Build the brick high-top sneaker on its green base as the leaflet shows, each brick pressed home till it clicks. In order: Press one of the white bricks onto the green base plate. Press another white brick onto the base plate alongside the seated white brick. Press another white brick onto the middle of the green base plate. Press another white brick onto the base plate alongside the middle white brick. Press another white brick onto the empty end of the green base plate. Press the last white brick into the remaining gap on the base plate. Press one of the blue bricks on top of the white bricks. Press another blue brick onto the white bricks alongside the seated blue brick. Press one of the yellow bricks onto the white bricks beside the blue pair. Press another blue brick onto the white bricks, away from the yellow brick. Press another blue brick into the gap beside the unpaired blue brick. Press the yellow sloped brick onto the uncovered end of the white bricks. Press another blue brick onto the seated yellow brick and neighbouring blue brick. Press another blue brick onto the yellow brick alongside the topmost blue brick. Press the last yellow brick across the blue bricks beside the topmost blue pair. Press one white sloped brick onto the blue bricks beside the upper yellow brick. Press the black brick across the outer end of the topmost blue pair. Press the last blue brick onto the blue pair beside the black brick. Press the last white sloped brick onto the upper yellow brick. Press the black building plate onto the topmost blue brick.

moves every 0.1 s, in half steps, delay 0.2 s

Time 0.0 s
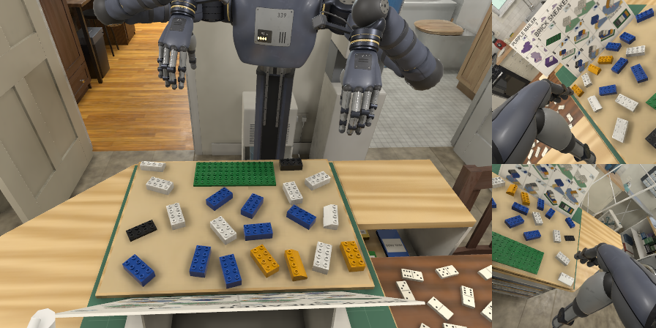C540 R462590448500600500480500402096t515488623i521606624m504606625r487607622l472604602e399567509 L557594408500600500520500598096t515512623i521394624m504394625r487393622l472396602e623591459

hold
R500494500 L500494500
R500482500e500482500 L500482500e500482500
R500464500e500464500 L500466500e500466500
R501452502e500454500 L501452502e499454498
R501452502e502458499 L499452503e499456498
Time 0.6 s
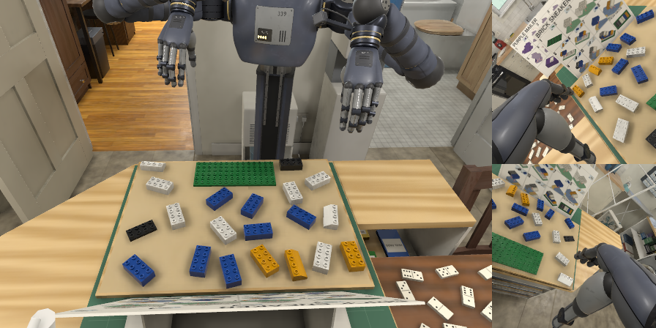C540 R462587448500600500480500402096t515488623i521606624m504606625r487607622l472604602e399566509 L557591408500600500520500598096t515512623i521394624m504394625r487393622l472396602e623589459

R500456500e502460499 L498456501e499458498
R500462500e500464500 L500462500e500462500
R500466500e500464500 L500464500e500464500
R500464500e500464500 L500464500e500464500
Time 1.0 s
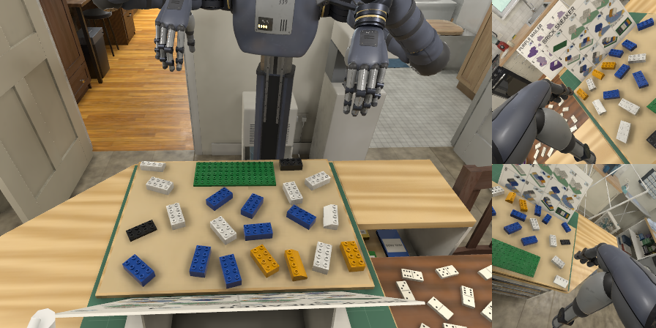C540 R462577448500600500480500402096t515488623i521606624m504606625r487607622l472604602e400556508 L557581408500600500520500598096t515512623i521394624m504394625r487393622l472396602e623580458

R500466500e498464501 L500466500e500466500
R500478500e498470504 L500478500e503472505
R500492500e498488501
Re500498500
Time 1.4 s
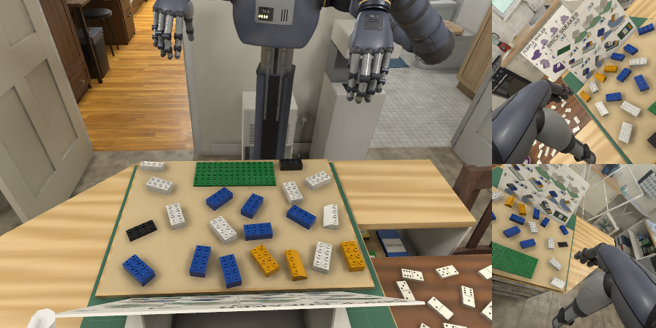C540 R462570448500600500480500402096t515488623i521606624m504606625r487607622l472604602e400549509 L557574408500600500520500598096t515512623i521394624m504394625r487393622l472396602e623572458

hold
R500498500
hold
L501498502 B503500500
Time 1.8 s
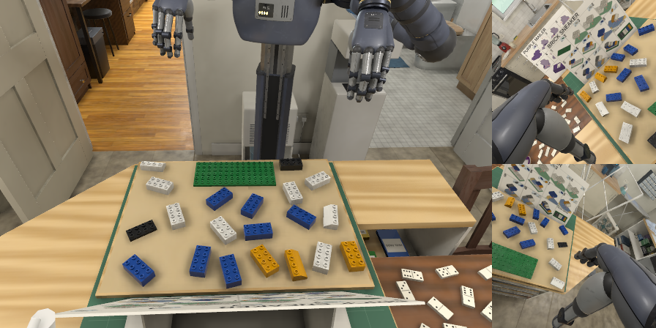C540 R462569448500600500480500402096t515488623i521606624m504606625r487607622l472604602e399547509 L557574408500600500520500598096t515512623i521394624m504394625r487393622l472396602e623571459

B514500500
B528500500
B541500500
B551500499
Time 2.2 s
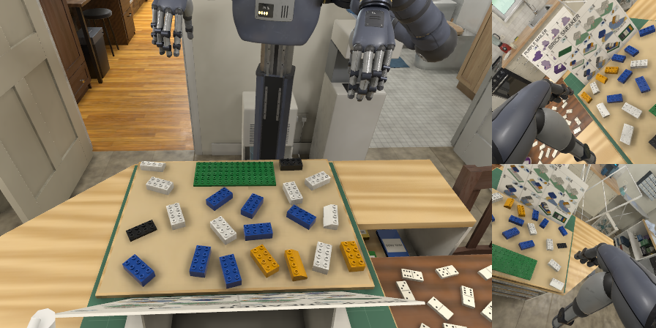C540 R462569446500600499480499402096t515488623i521606624m504606625r487607622l472604602e399547507 L557573406500600499520501598096t515512623i521394624m504394625r487393622l472396602e622571457

B557500499
B559500499
B556500499
B549500499
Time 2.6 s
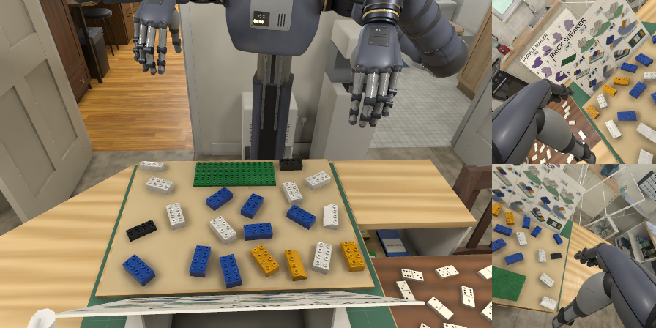C540 R457570422500600500480500402096t515488623i521606624m504606625r487607622l472604602e395547487 L552574382500600500520500598096t515512623i521394624m504394625r487393622l472396602e618571436

B539500500
B526500500
hold
hold
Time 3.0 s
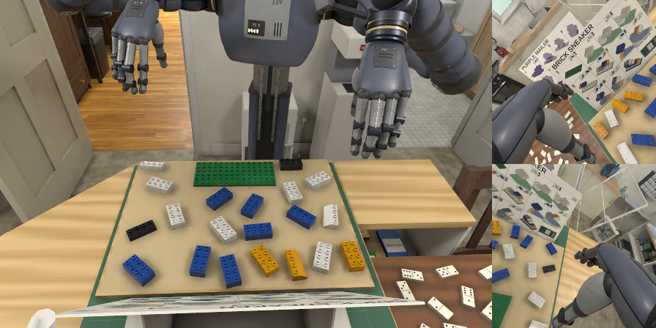C540 R453570403500600501480500402096t515488623i521606624m504606625r487607622l472604602e391547466 L548574363500600500520500598096t515512623i521394624m504394625r487393622l472396602e614571416

hold
hold
hold
hold
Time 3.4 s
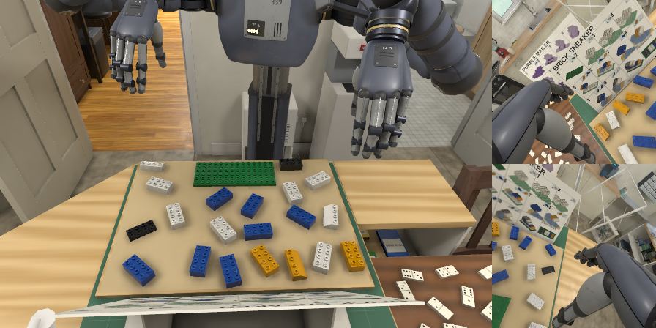C540 R453569404500600500480500402096t515488623i521606624m504606625r487607622l472604602e390547464 L548573363500600500520500598096t515512623i521394624m504394625r487393622l472396602e613571413

R501502497
R505500504501500497500
R514504508501500490500
R524510504504502483500e498504501
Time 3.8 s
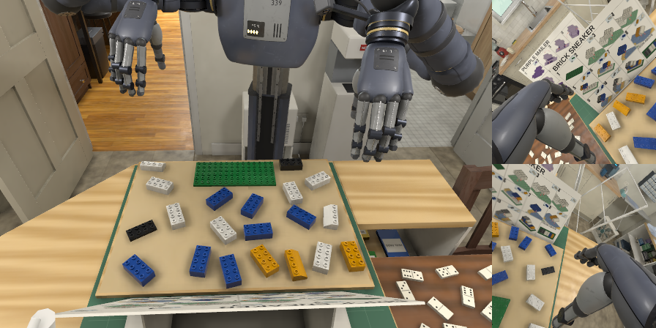C540 R453570402500600500480500402096t515488623i521606624m504606625r487607622l472604602e390547464 L547574362500600500520500598096t515512623i521394624m504394625r487393622l472396602e613571413

R532516502507502477500e498498504
R543518504511504468500e498502504
R553518510514506461500e496504505
R561518514517510454500e498504504
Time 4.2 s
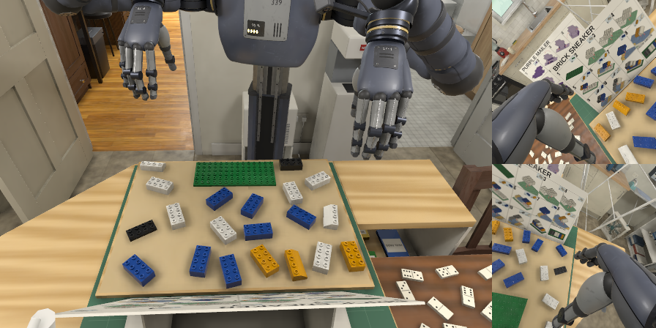C540 R459572403514599504480507402096t515488623i521606624m504606625r487607622l472604602e390547464 L547573362500600500520500598096t515512623i521394624m504394625r487393622l472396602e613571413

R567514517519514448500e496510505
R573508519526516439500e495512508
R574502517533520435500e494510509
R573492516539528431500e497508507
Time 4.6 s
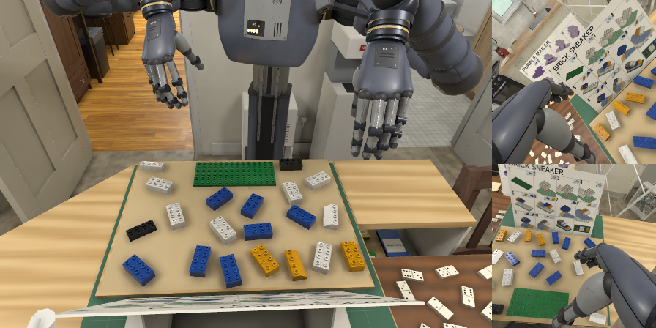C540 R474575407548587514478527406096t515488623i521606624m504606625r487607622l472604602e390548464 L548573363500600500520500598096t515512623i521394624m504394625r487393622l472396602e613570413

R572480514546532427500e496510509
R569470509555538421500e494514506
R557460497562544417500e494512509
R543454483569548417500e495512510 Le500498500
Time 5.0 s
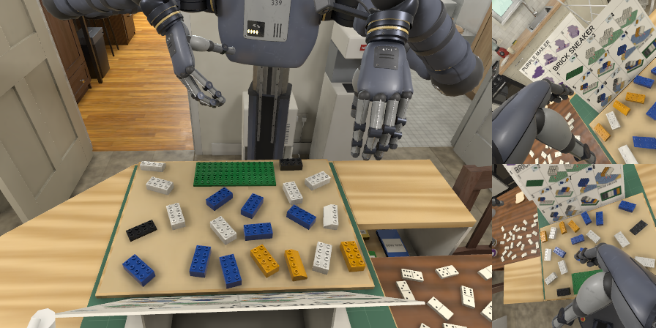C540 R492571410587545519484564425096t515488623i521606624m504606625r487607622l472604602e389550466 L548574362500600500520500598096t515512623i521394624m504394625r487393622l472396602e613571413

R527452467577550415500e496514509 Le500502500
R511454449585552412500e495516508
R493460431592556410500e498512504
R483470419598554411500e505512492
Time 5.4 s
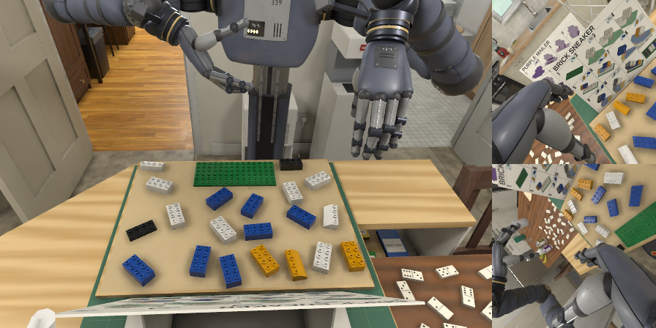C540 R501559404598481491516594470096t515488623i521606624m504606625r487607622l472604602e388553467 L548573362500600500520500598096t515512623i521394624m504394625r487393622l472396602e613571413

R476486412597550414500e508516486
R474504408594544420500e512516478
R473522411590542425500
R472540416588542429500
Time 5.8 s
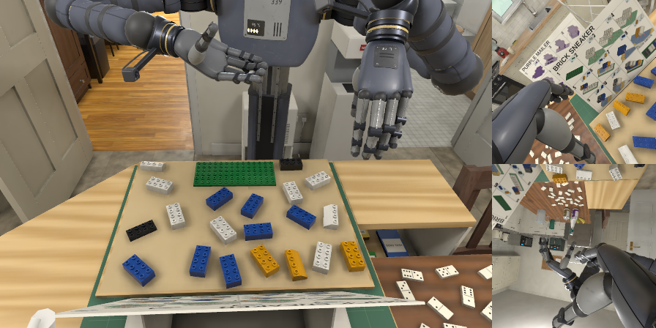C540 R495552384559456432570569515096t515488623i521606624m504606625r487607622l472604602e389556466 L547573362500600500520500598096t515512623i521394624m504394625r487393622l472396602e613570413

R471556424588542434500e520508468
R472574435586542437500e518512472
R473586449585542443500e519514474
R477594463582544447500e521508473
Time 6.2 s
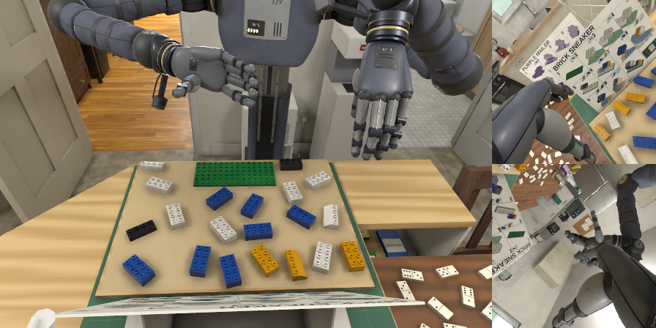C540 R487564366517493402598512516096t515488623i521606624m504606625r487607622l472604602e393558459 L548574362500600500520500598096t515512623i521394624m504394625r487393622l472396602e614571413

R481600477580544450500e520512476
R485600491578542454500e522510475
R489600502574542459500e518510480
R493596511569542467500
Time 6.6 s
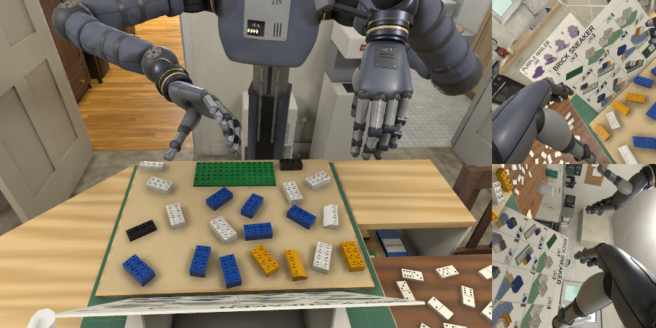C540 R481587359494550413594473478096t515488623i521606624m504606625r487607622l472604602e397561454 L548573362500600500520500598096t515512623i521394624m504394625r487393622l472396602e613571413

R497588521564538470500
R499580529559536473500
R502568529553534479500e519504481
R505560530548532482500
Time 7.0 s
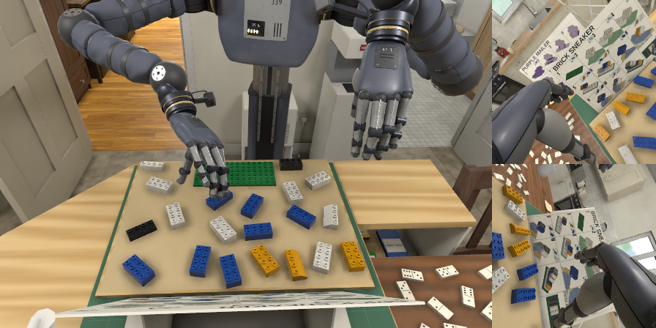C540 R480608363491587451574473438096t515488623i521606624m504606625r487607622l472604602e401563449 L548573362500600500520500598096t515512623i521394624m504394625r487393622l472396602e613571413

R505550527543528485500
R505542527537522487500
R505532523528518492500
R504522518522514494500
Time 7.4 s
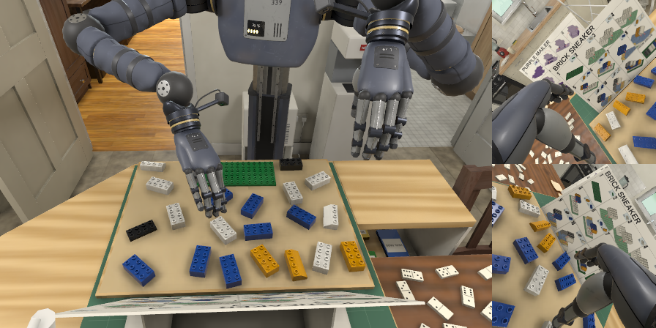C540 R481621371496599485555489417096t515488623i521606624m504606625r487607622l472604602e405565446 L548573362500600500520500598096t515512623i521394624m504394625r487393622l472396602e613571413

R503514512514510496500e506498494
R503508508508506497500
hold
hold
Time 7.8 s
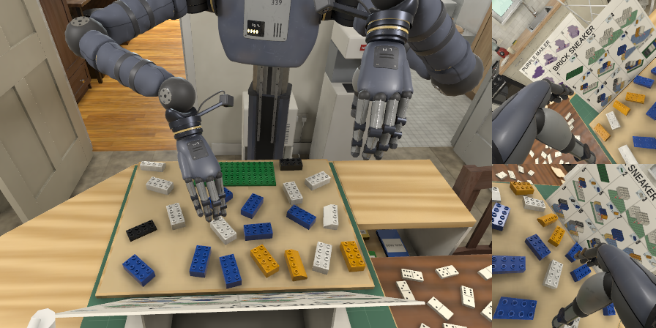C540 R482626375500600499546499411096t515488623i521606624m504606625r487607622l472604602e407567445 L548573362500600500520500598096t515512623i521394624m504394625r487393622l472396602e613571413

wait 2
Li501500500r500511501l500502501
Li502500500m501500500r500542494l502524507
Li502500500m502500500r502563467l506554496
Lr503550448l507561468
Lr502523457l505538455
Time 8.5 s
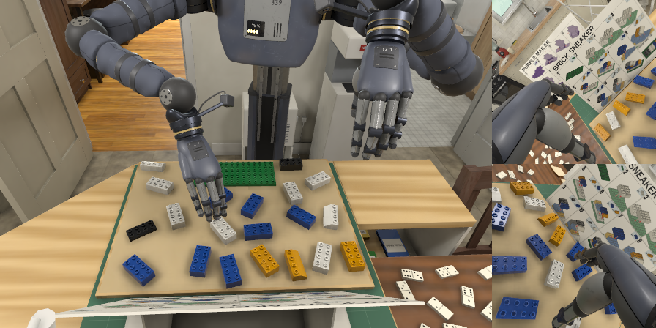C540 R482626375500600500546500411096t515488623i521606624m504606625r487607622l472604602e407566445 L548573362500600500520500598096t515512623i522395624m504394625r487410622l472403606e613571413

Ll501511465
Ll500500486
Lr500500498l501500497
Lr500500498l501500498
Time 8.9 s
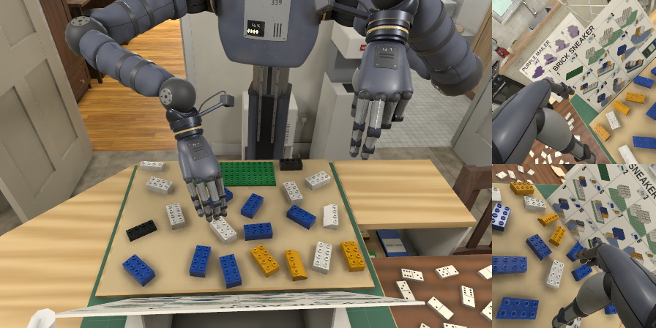C540 R482626375500600500546500411096t515488623i521606624m504606625r487607622l472604602e407566445 L548573362500600500520500598096t515512623i523394624m506394625r490461571l479462566e613571413

Ri501500500r500489501l500498501 Lr500500498
Ri502500500m501500500r500458494l502476507 Lr500500498
Ri502500500m502500500r502437467l506446496 Ll500500499
Rm502500500r503450448l507439468 Lr500500499
Rr502477457l505462455 Lr500499499l500499499
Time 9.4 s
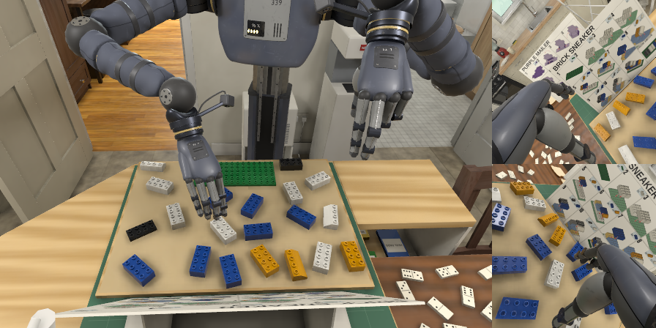C540 R482626375500600500546500411096t515488623i522605624m504606625r487590622l472597605e407566445 L548573362500600500520500598096t515512623i523394624m506394625r490461568l479462561e613571413

Rl501490466
Rl500501484 Lr500499499
Rt500501500i501498501m500499500r500501495 Lt500499500i501502501m500501500
R504504495500496500500t500509501i501488501m500491500l501500497 L499508498t500491501i500512501m500509500
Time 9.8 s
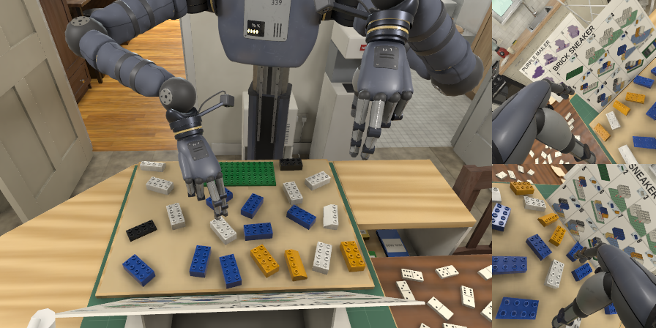C540 R482626375500600500546500411096t515488623i523606624m506606625r490539571l479538566e407566445 L548573362500600500520500598096t515512623i523394624m506394625r490460567l479461560e613571413

R513512487500490500500t500511501i500486501m500488500 L498522497500502500500t500488501i500514501m500512500
R523526476500484500500t500513501i500489500m500488500 L496546490t500487501i500511500m500512500
R533540466500478500500t500505501i500501500m500498500l500500499 L498568485500504500500t500495501i500499500m500502500l500500499
R530546469500480500500t501519501i500493501m500492500r500500498l500500498 L495590480500506500500t501482501i500507501m500508500r500500497l500500498
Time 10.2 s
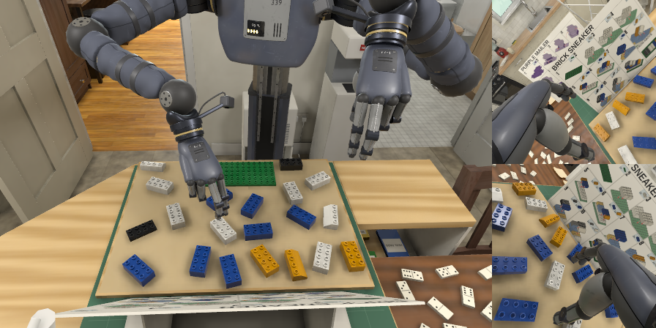C540 R483627374500600500549500413086t515495624i524594626m506598625r490540566l479539560e408567444 L547576362500600500520500598086t515504624i523406626m506402625r490460566l479461560e614572413

R519542481498488501500t500504500i500498500m500498500r500500499l500500499 L492606476500506500500t500497500i500502500m500502500r500500499l500500499
R507528493498494501500t500516499i499491500m500491499r500500498l500500499 L492616476500506500500t500484499i500509500m500509499r500500498l500500499
Rt499493499i500502499m501500500r500500501l500500501 L491620477498506501500t500506499i500498499m501500500r500500501l500500501
R498502501m500501500 L491620477498506501500
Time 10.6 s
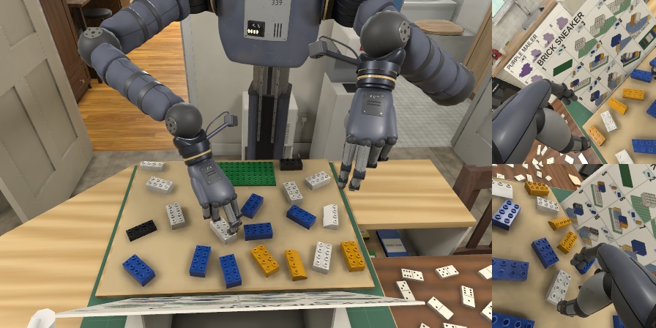C540 R489636368500600500560500420063t516511625i524588626m506590625r490540565l479539559e415571439 L546594358500600500524499597064t515490625i523412626m506410625r490460565l478461559e615580417

L492620479498506501500e497538521
Rm500501500 L494610478498506501500m500499500
L494596483l501500500
L495574489500504500500
